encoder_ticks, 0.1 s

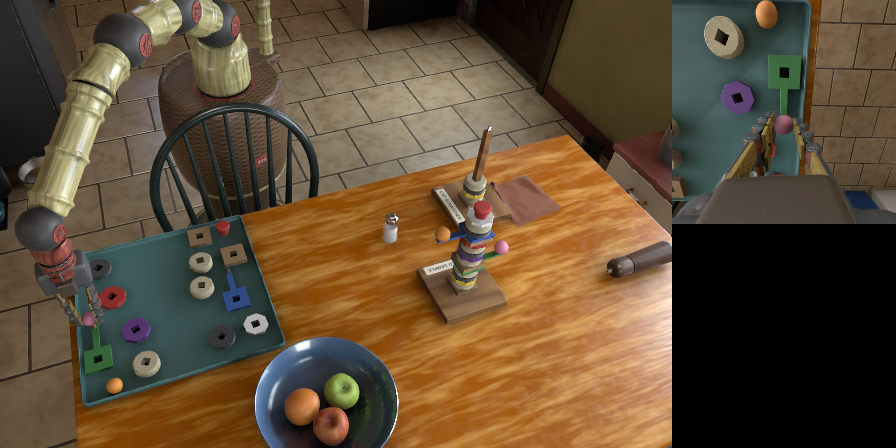R joints 54 55 15 50 0 61 -39, 493 -641 69, -1 1 -100, -26 -97 0, 29. Torso joints 166. Base. Camera 1381 -679 1130, -53 43 -73, 63 78 1
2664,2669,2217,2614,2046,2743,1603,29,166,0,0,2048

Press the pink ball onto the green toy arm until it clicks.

2665,2676,2223,2614,2046,2730,1602,1,166,0,0,2048
